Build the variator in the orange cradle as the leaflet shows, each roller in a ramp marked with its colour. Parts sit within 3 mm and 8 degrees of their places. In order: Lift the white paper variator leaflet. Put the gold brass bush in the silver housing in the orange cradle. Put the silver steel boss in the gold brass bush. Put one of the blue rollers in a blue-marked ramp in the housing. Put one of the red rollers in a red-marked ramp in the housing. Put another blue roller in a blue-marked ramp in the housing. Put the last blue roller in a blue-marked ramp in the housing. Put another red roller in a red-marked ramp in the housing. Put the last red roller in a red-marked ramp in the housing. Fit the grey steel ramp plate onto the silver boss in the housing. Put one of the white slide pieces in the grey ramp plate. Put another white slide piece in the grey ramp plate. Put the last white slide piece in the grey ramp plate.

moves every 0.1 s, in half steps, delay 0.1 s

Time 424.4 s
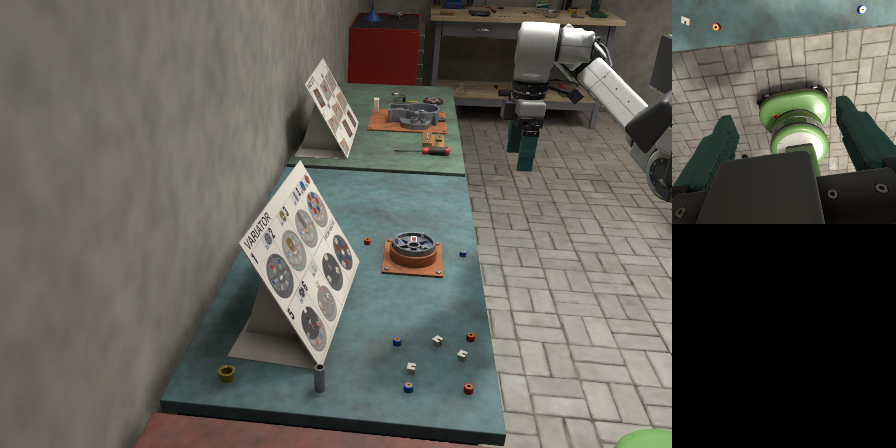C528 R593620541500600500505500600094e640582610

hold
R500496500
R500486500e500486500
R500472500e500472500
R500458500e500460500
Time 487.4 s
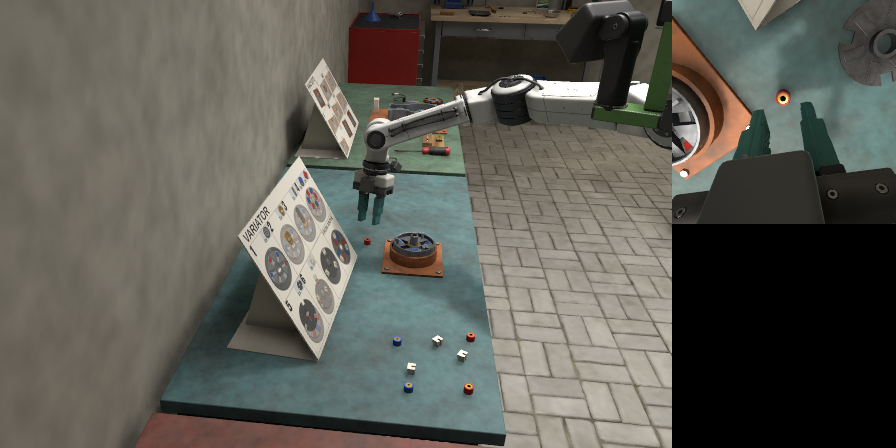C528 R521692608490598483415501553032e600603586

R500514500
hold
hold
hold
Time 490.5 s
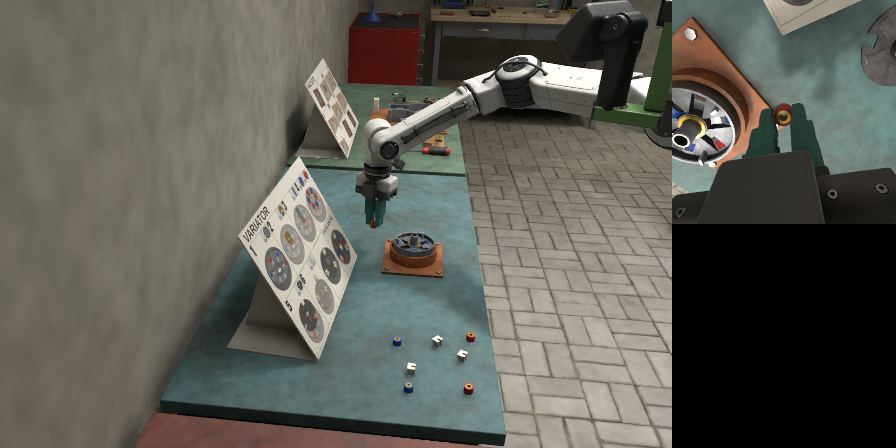C528 R525685598501600502415499553016e602589589

R549478381560500460500e421472429
R551512375564500458500e410534413
R549540377563502459500
R547568383559502461500
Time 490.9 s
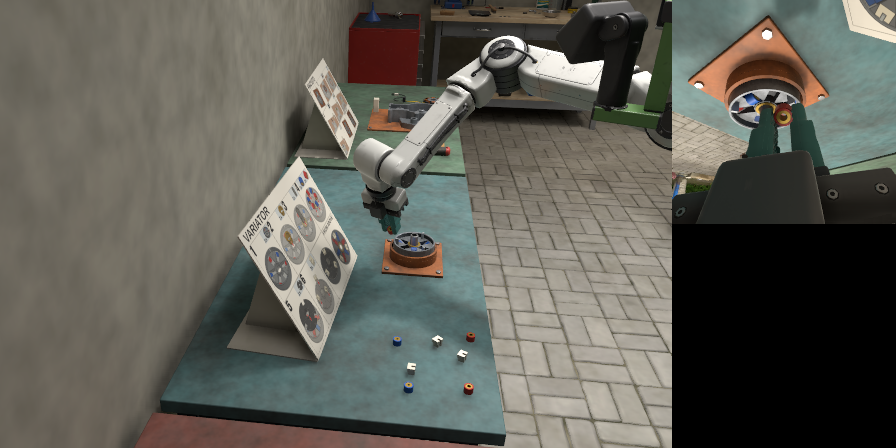C528 R535680575526587541416500554016e587582576

R541578396554500465500
R529574424539500474500
R520564453524500485500
R510546480512500494500
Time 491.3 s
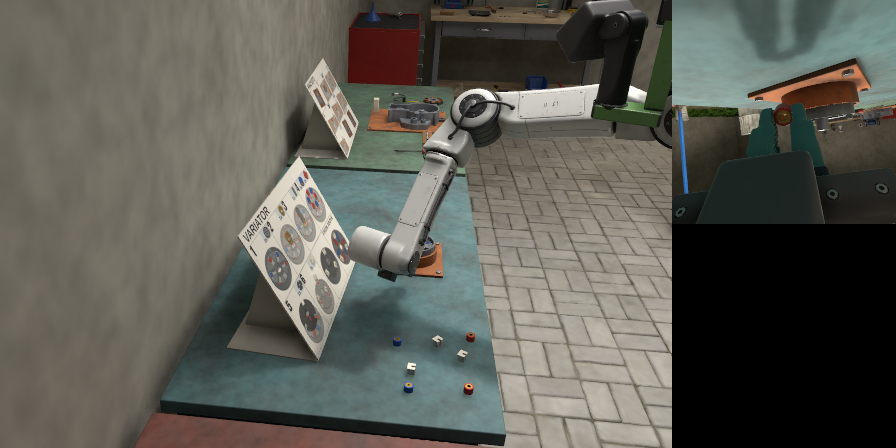C528 R543695554545558568416500554016e571603548

R503528492
hold
R500502500
R500500500
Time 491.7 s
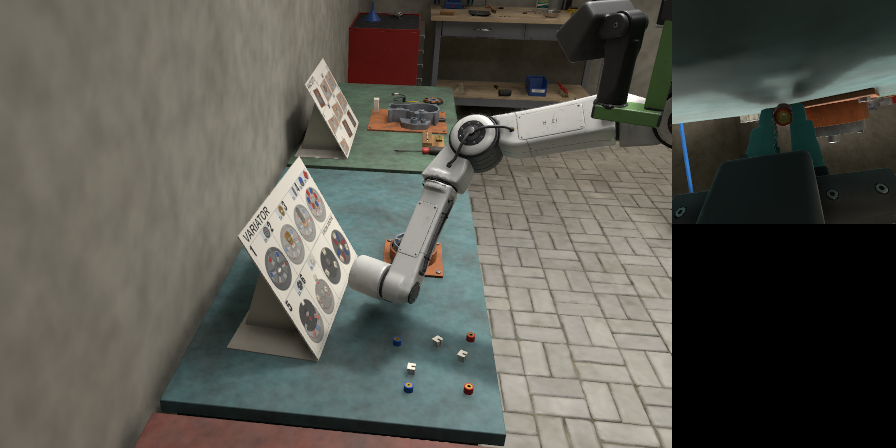C528 R545702551546553571416500554016e571611542

hold
R500500500500500500510
hold
hold
R500490500
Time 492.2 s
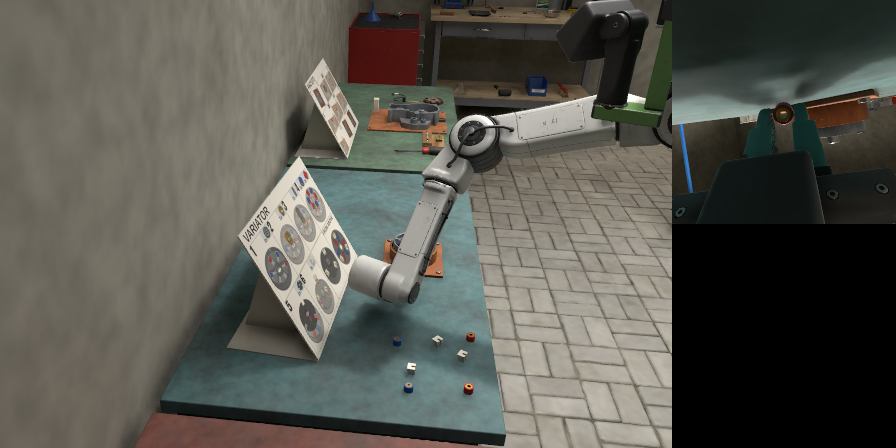C528 R544702551546553571416500554024e571612542

R500478500
R500470500497504500500e494470511
R501472498493510502500
R500478500488524509500
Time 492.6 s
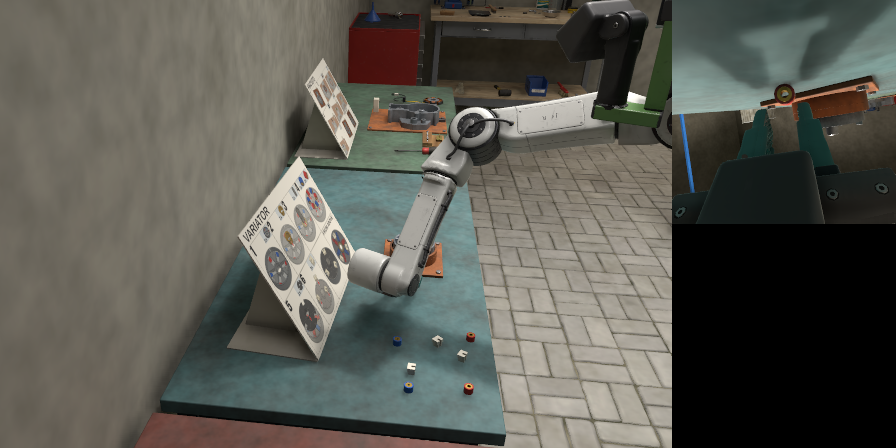C528 R544698551547554570417500556026e570608543

R500490500480540517505
R500498500475554526500
R501500498473564532500e533480577
R500500497475570536500
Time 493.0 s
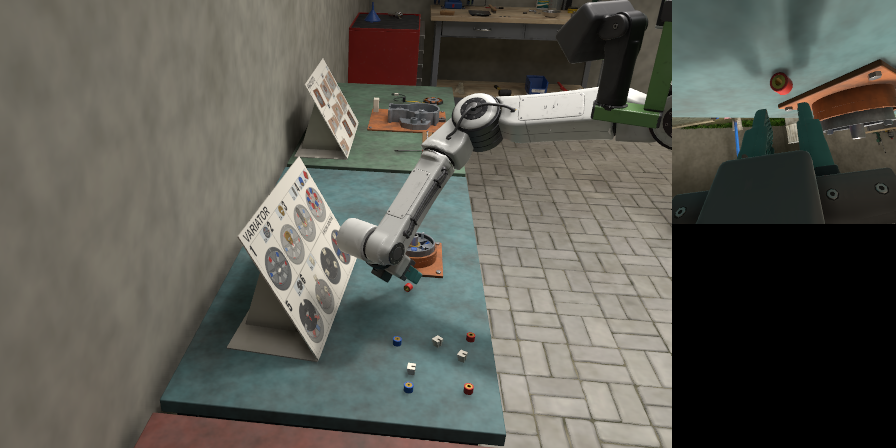C528 R544696551556570544438499579026e573604553

R498498499479570542500
R498498499486570545500e568470596
R500498497491572546500
R500500497496572545500
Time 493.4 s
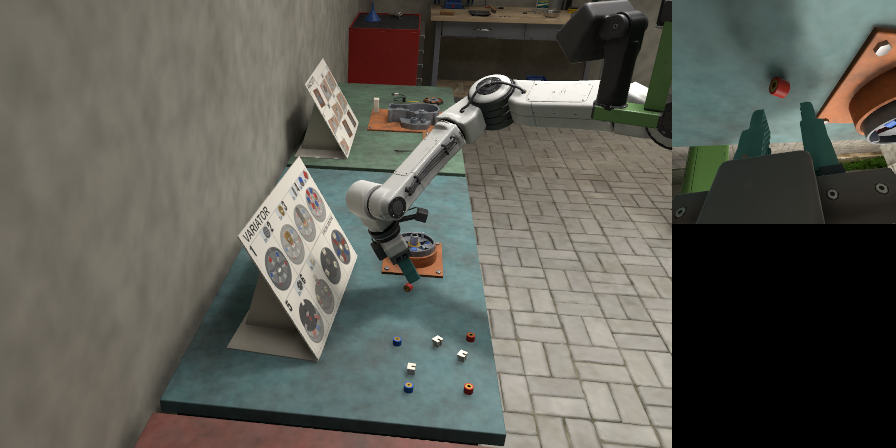C528 R544696551544590508485499599031e584599572

R498500499503570547500e575478573
R500500497508566543500
R501500498511562538500
R501504498510550530500
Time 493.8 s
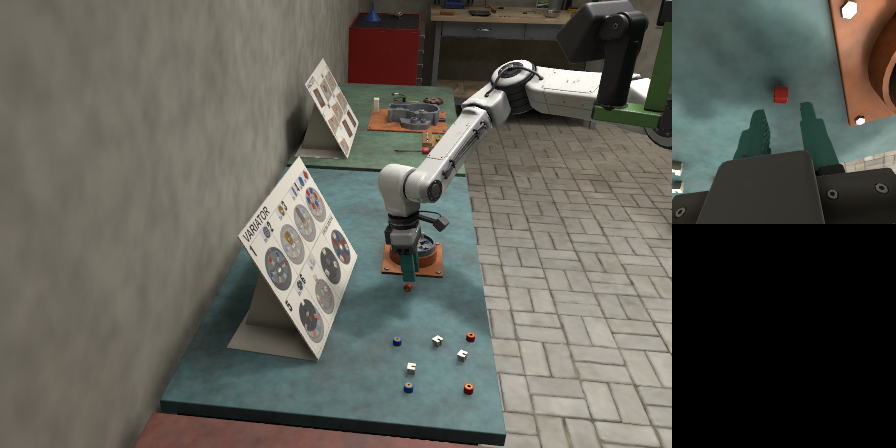C528 R544696550513599496535499594031e600594587

R500508497507534520500e524506515
R500508497504518511500e511506506
Re500502500
R500502500
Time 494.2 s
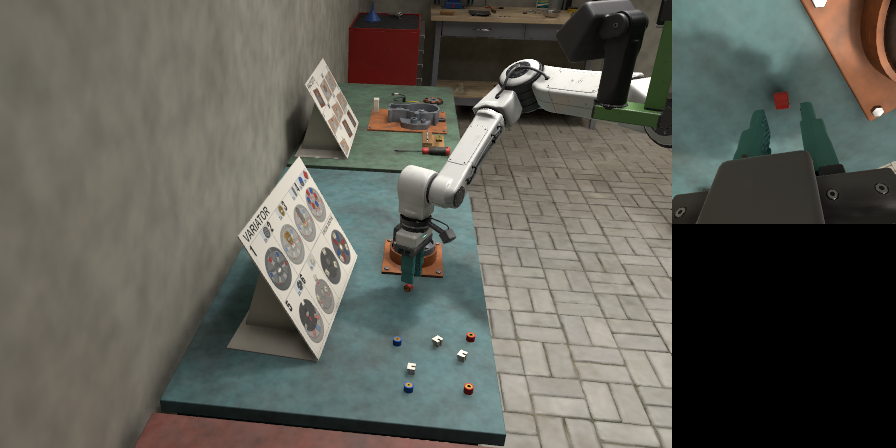C528 R544697550500600499554500584031e606594591

hold
hold
R496508502500502500496
R492518504500504500500
R493524502
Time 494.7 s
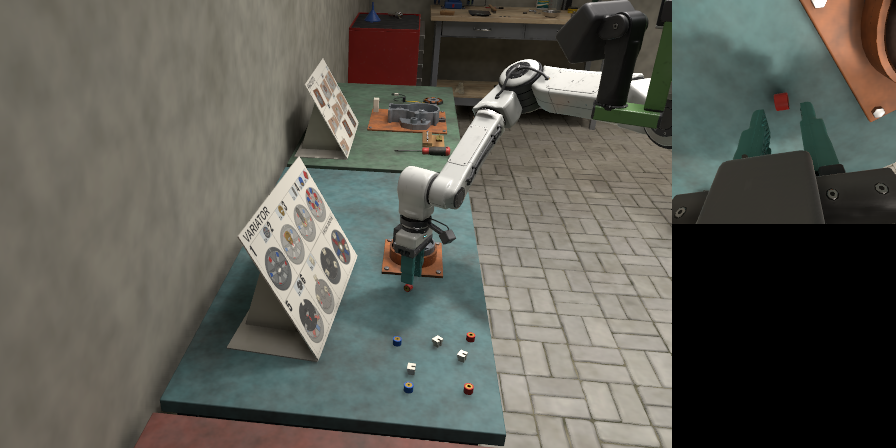C528 R543698550500600500554500584031e605595591

R497522500
R500514500
hold
hold
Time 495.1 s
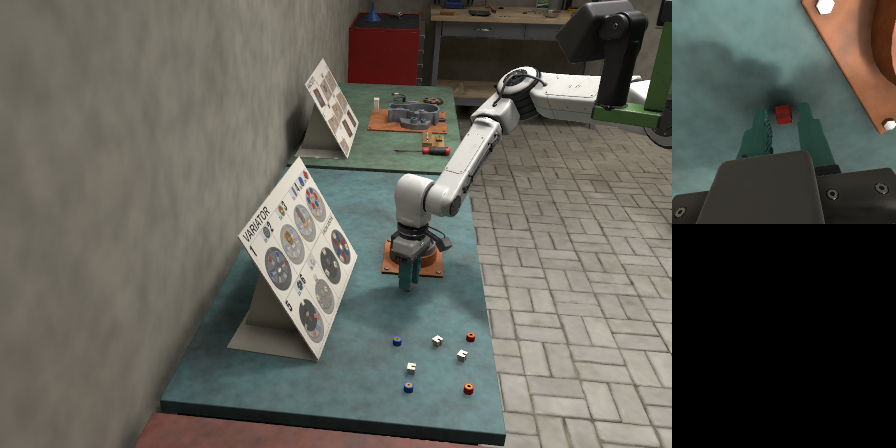C528 R542702550500600499555500583027e605599590

R500500500500500500473
hold
hold
hold
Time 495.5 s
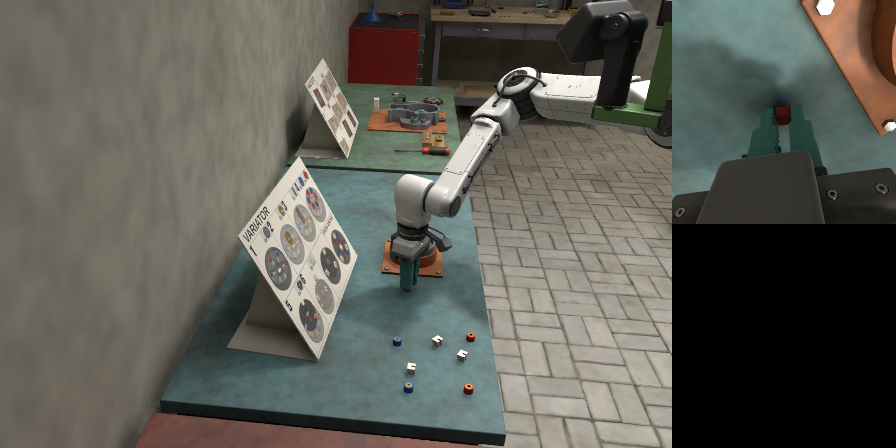C528 R542702550500600499555500583013e605599590

hold
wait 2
R500486500
R502468501
R506442515e510452513
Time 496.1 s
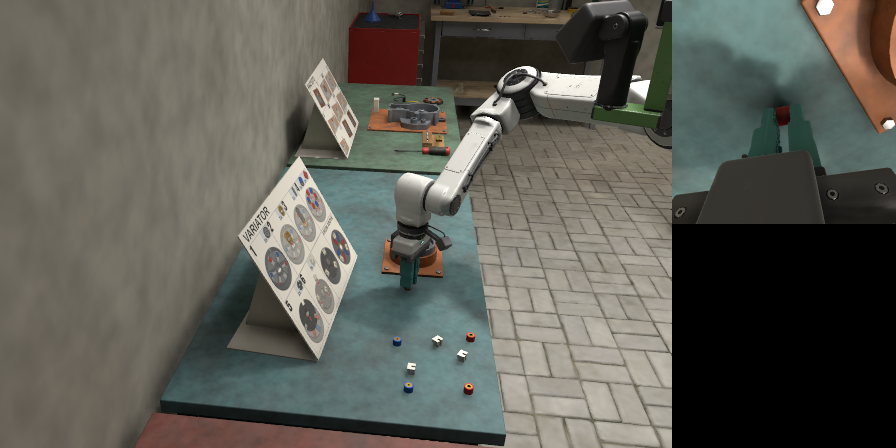C528 R542701551500600500555500583013e605598590

R513424532500502500500
R523418562500504500500
R531428586501504498500
R536452602501506498500e570452533
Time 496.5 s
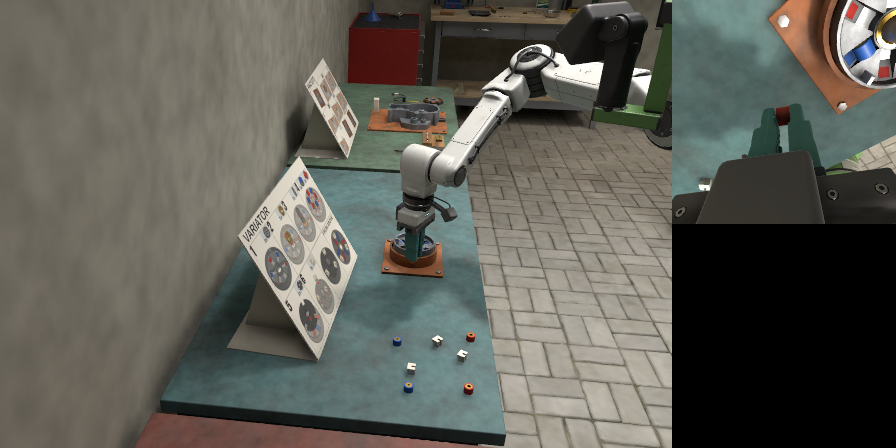C528 R546686560499600500557500582013e611587595

R538476603500506500500e567470527
R533502590500504500500e554490521
R525520566e533506512
R514534538501502498500
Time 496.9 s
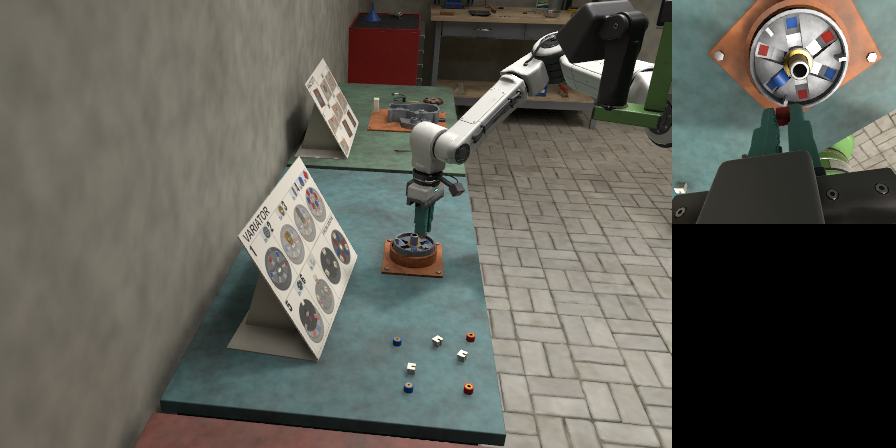C528 R553682579500600500559500580013e624581600

R507542518
R502538504
R500524500
R500510500
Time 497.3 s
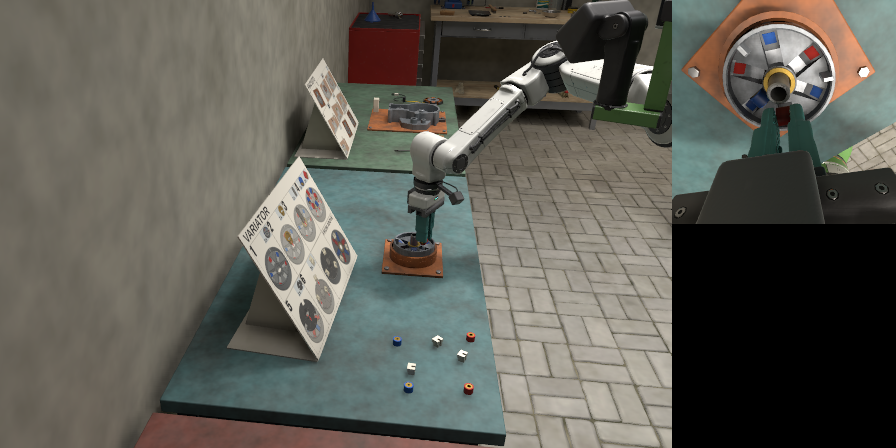C528 R554690583501600500560499580013e625586601

hold
hold
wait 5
R501502498499498502500
R501506498499496502500
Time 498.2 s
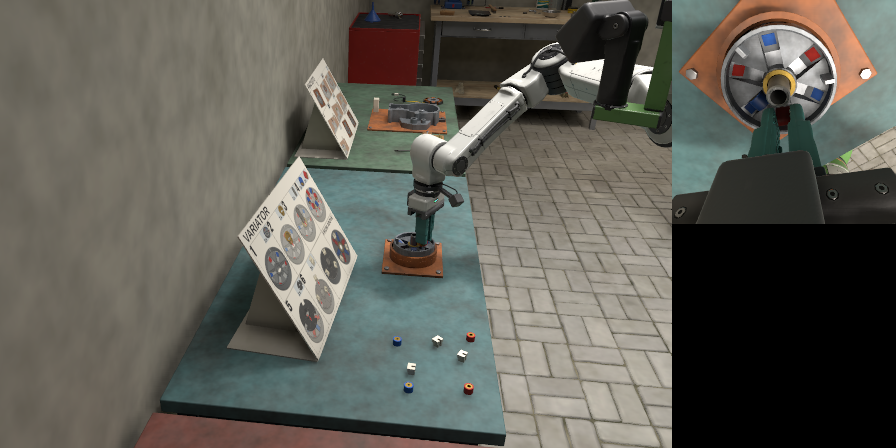C528 R554691583500600500560500580013e625587601

R502508501500496500500
R502508501
R500508500
R500510500
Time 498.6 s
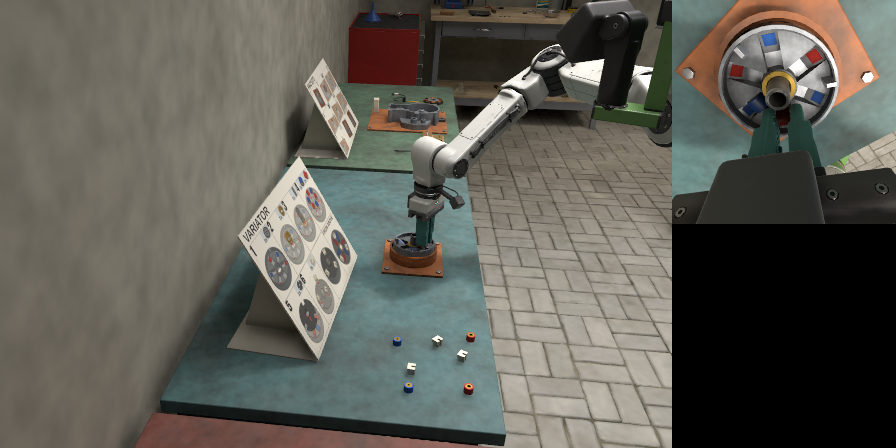C528 R555692583500600500558500581013e626588601

R500508500
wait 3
R500498500500500500510
R500498500500500500503
R500492500
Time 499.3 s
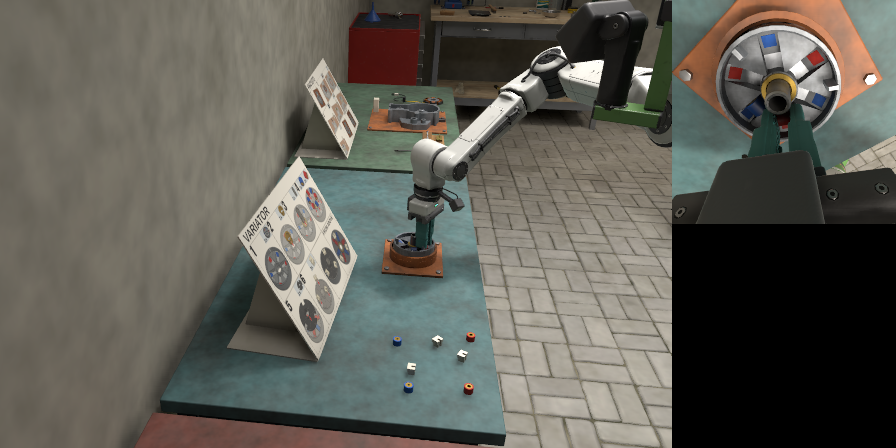C528 R555694583500600500558500581013e625589601

R500480500
R500462497
R499444494e504452501
R498444483502500501500
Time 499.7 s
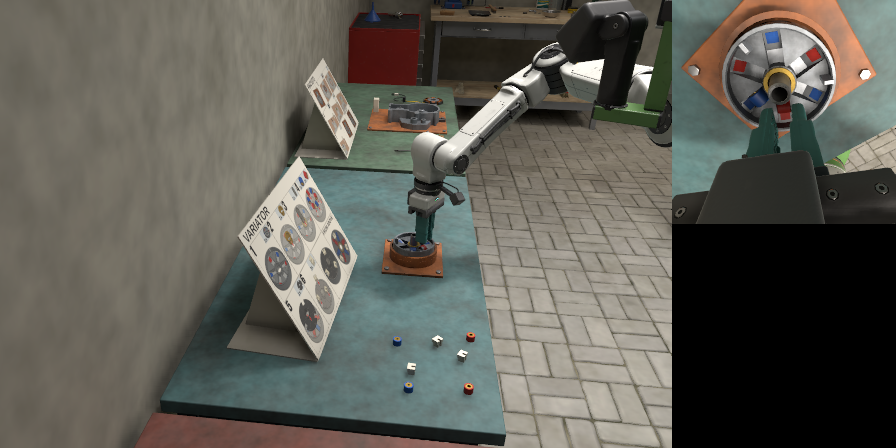C528 R554688583500600500558500581016e626587601

R490462460504500505500
R483482432505500506516
R477494408506500509500
R471500388509500512500e447516481
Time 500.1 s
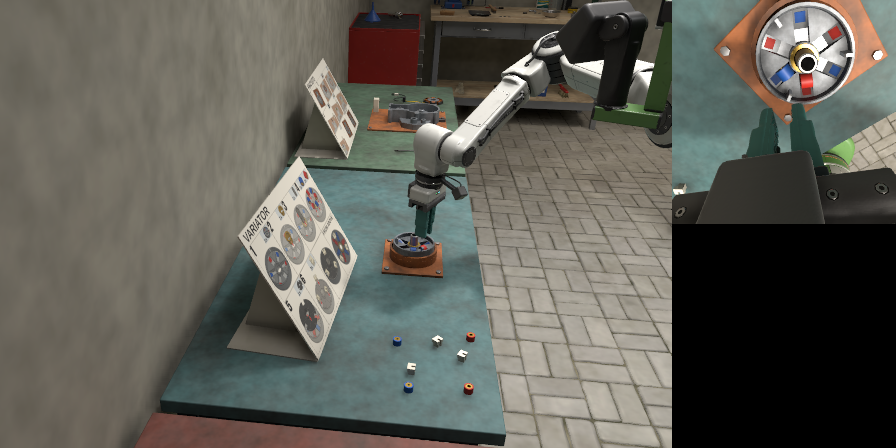C528 R552681573496600503558500581016e624580600

R470500380509500514500e436518472
R468500376509500514500e430524467
R468502376508500513500e423536460
R467502378508500513500e421536451
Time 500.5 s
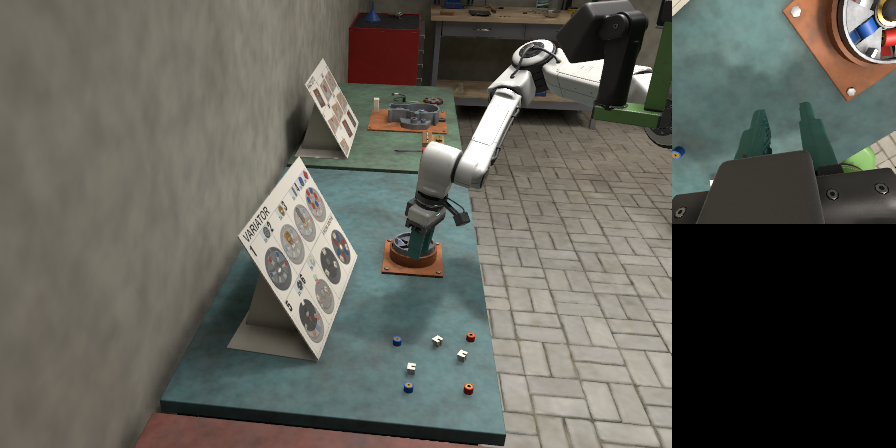C528 R546681551488599509558500581030e612585595

R469508377510500513500e414542438
R469520377510500513500e411548426
R469536377509500514500e413558415
R470548383508500513500e423562410
